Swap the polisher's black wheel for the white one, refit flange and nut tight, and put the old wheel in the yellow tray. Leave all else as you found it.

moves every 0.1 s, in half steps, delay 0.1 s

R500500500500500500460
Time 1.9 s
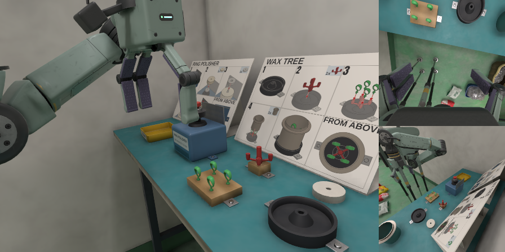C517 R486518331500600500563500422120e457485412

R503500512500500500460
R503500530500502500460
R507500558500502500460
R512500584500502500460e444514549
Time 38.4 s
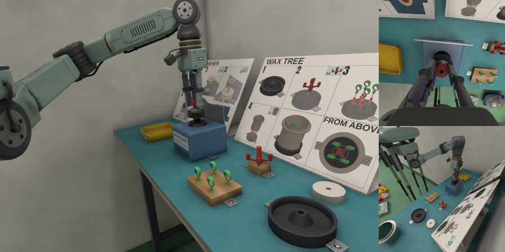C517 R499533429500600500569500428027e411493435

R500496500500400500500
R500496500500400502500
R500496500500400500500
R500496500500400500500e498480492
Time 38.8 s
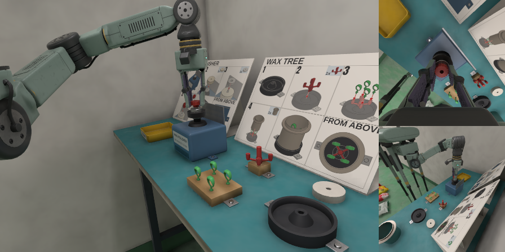C517 R499533429500600500600500493027e410487433

R500496500500400502500e502492496
R500494500500400500500
R500494500500398500500e502498500
R500494500500400502500
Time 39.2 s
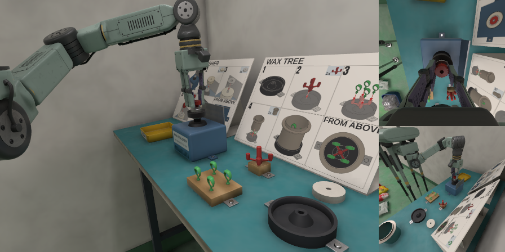C517 R499533429500600500579500561027e409486432

R500498500500422502500e502496498
R500500500500462500500
R500500500
hold
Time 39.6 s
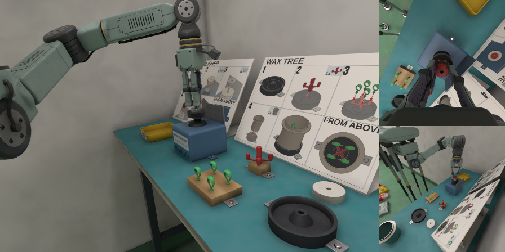C517 R499532429500600500545500589027e409485432

hold
R500496500
R500490500
R500484500
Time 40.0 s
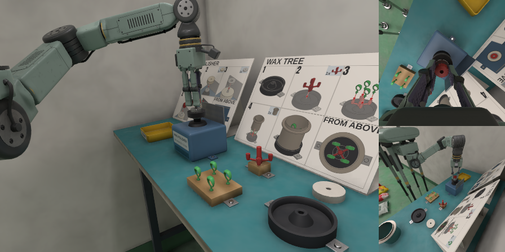C517 R499531429500600500545500589027e409485432

R500482500500502500500
R490478502500506500500
R476474505500510500500
R453476512500518500500
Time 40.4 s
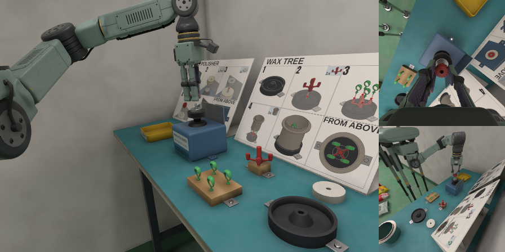C517 R497527429500600500549500587027e408483431

R429486519500528500500
R417496522498534500500
R419502520498536502500
R421510520500538502500
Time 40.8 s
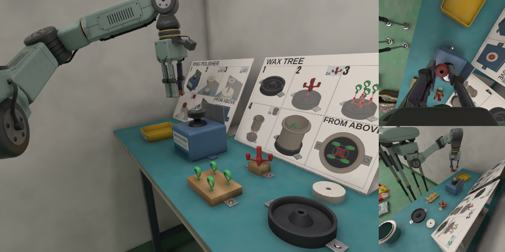C517 R479525434501600500570500572027e393486432

R427516519500538502500
R433524519500538502500
R439532517500538502500
R445542515500536500500e442524491
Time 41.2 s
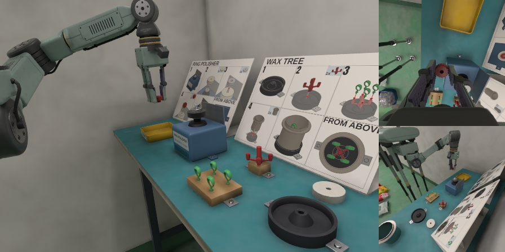C517 R466530437500600500585500552027e379494432

R449550512498538500500e443512485
R458560510498538500500e454522490
R468568507500538500500e466542500
R478578505500538500500
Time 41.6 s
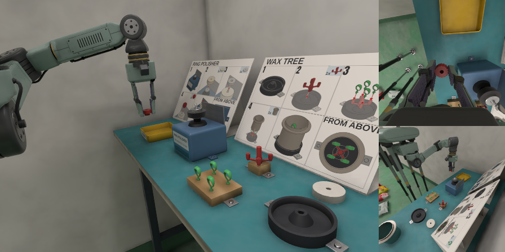C517 R457542439500600500596500527027e369499430

R486588503500538500500
R494588502500534500500
R496592502502530500500
R500576500502520500500
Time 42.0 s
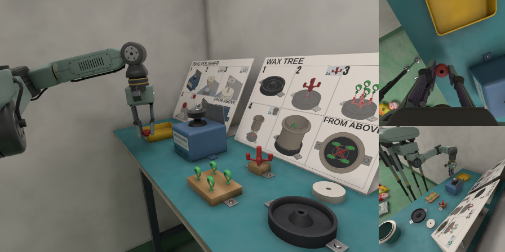C517 R455561440500600500600500502027e366511431

R500556498
R500530498
R500512500
hold
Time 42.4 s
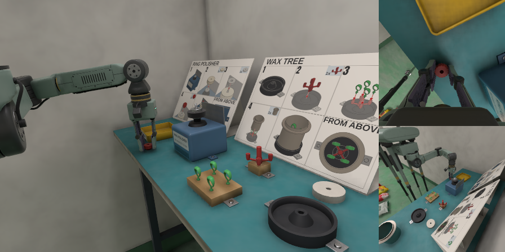C517 R455569440500600500600500498027e365515432

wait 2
R500500500
R500504500
R500506500
R500506500
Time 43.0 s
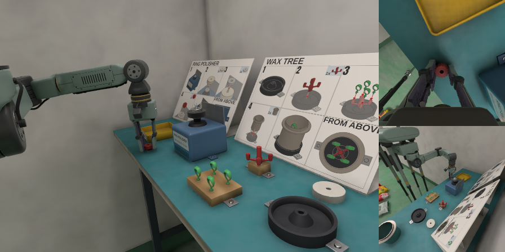C517 R455569440500600500600500498027e366516432

R500506500
R500506500
R500500500
hold
hold
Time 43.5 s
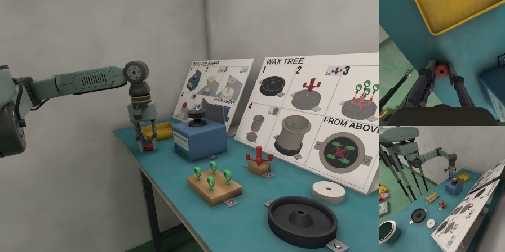C517 R455570440500600500600500498027e365516432

hold
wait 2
R500500500500500500515
hold
hold
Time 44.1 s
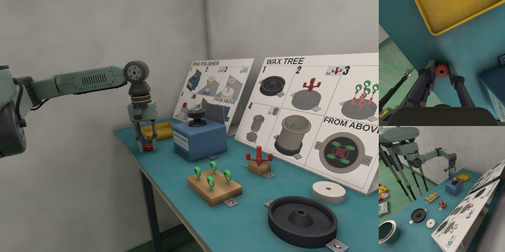C517 R455570440500600500600500498034e366516432

hold
hold
hold
R500496500
R500480500
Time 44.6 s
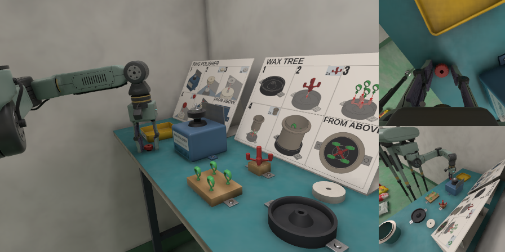C517 R455570440500600500600500498042e366516432

R500458500500502500512
R500432500500510500500
R500416500500520500500
R504408500498530500500e510440494
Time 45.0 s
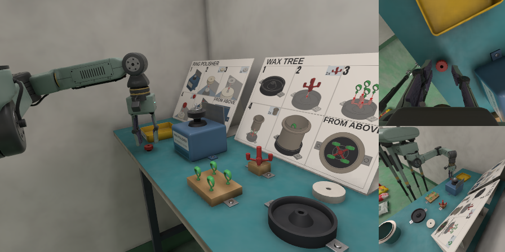C517 R455559440500600500600500494051e366509431

R508410498498536500500e514432491
R516418495500538500500e522442495
R522428495500538500500
R532438493500538500500
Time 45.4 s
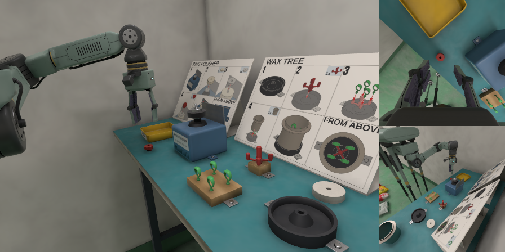C517 R458541439500600500595500468054e370498430

R538444490500540502500
R545454488500540502500
R555460485500540500500
R561470483500538500500
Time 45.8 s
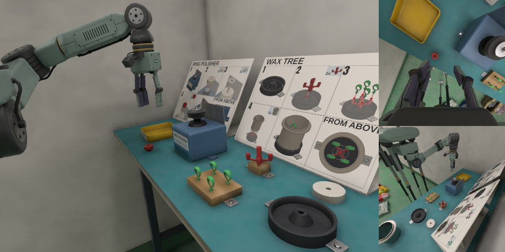C517 R466530437499600500582500442054e382494433

R567478483500538500500
R573486483500540500500
R581492480500538500500
R589498476500536498500
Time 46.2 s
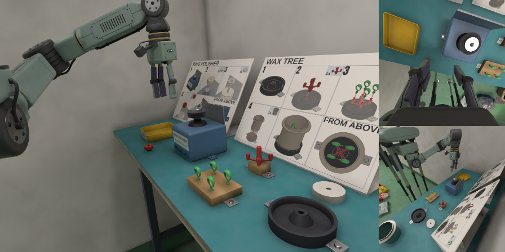C517 R481525433499600500562500421054e398493435

R587504476500530498500
R569516483500518498500
R548528490
R522538495
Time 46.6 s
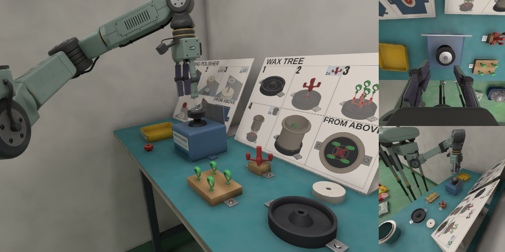C517 R498528429499600499547500412054e412494435

R508540498
R498538500502500500500
R500530500
R500518500
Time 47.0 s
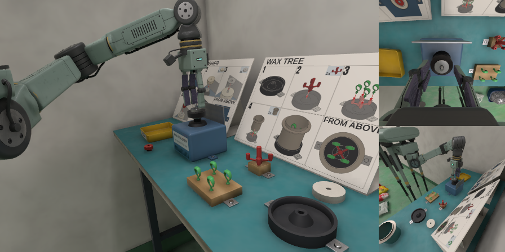C517 R499536429499600500547500412054e412498436

hold
hold
hold
R500500500500500500471
hold
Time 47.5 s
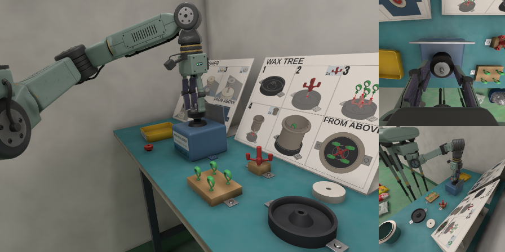C517 R499536429500600500547500412054e412498437

hold
hold
hold
hold
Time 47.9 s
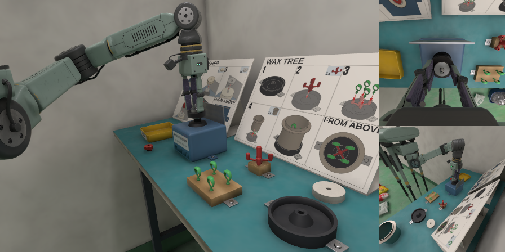C517 R499536429500600500547500412035e412498437

hold
hold
R500496500
R500484500
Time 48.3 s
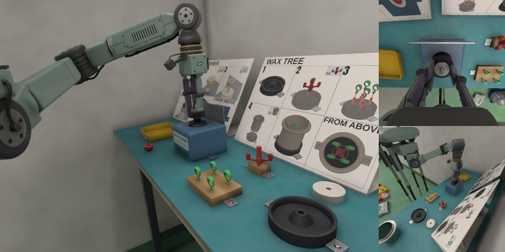C517 R499536429499600500547500412034e412498436

R500472500
R500464500
R496460498
R486462493
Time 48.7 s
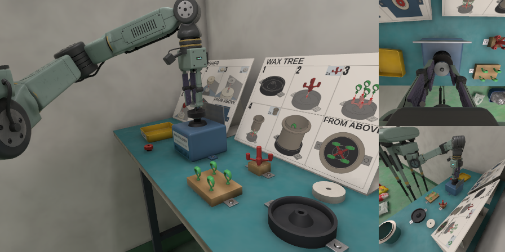C517 R499529429500600500547500412034e413495435

R467472485
R441484475
R418500466e422498502
R408520460498500500500e404488492
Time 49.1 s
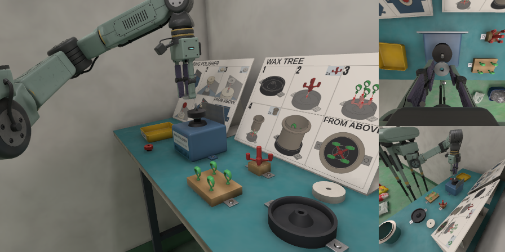C517 R487526424500600501547501412034e402493435

R410540460e401492488
R422564466e418516494
R441584475e436536501
R459600484e456546504
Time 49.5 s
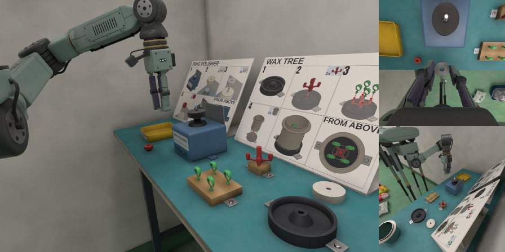C517 R472536417500600501547501412034e384495434

R475604489
R488608493
R496600496
R500578500
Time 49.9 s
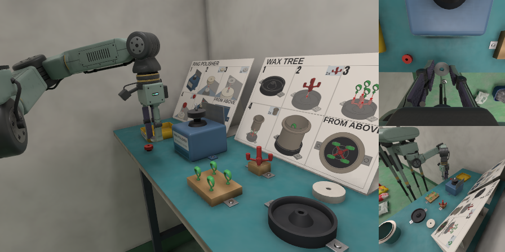C517 R468558415499600500547500412034e380506436

R500554500
R500536500
R498526500
hold
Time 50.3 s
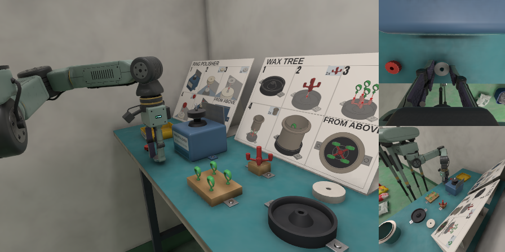C517 R468569415500600500547500412034e380511436

hold
hold
hold
R500500500500500500514
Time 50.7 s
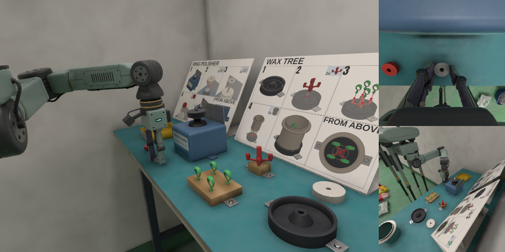C517 R468570415500600500547500412034e380511436

hold
hold
hold
hold
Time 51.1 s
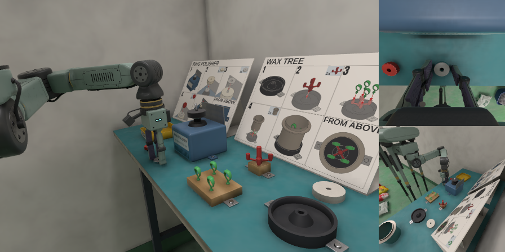C517 R467570415500600500547500412048e380511436

R500488500
R500470500500500500528
R500444500
R502422500
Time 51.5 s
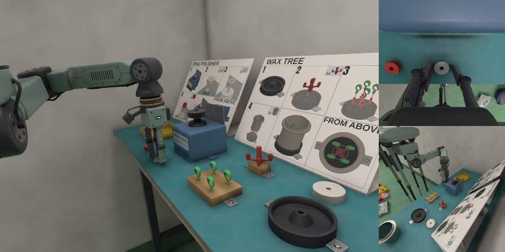C517 R468566415500600500547500412052e380508436

R504406502
R506398504
R518394509
R533396515
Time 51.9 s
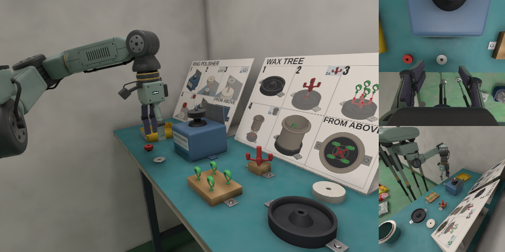C517 R469543416500600500547500412076e382498434

R553410522
R569426529e574456497
R586448536e586464496
R594470540
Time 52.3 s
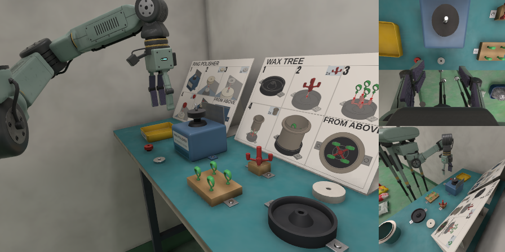C517 R480528421500600500547500412076e396489434

R588492540
R576510535
R549530522
R523546511
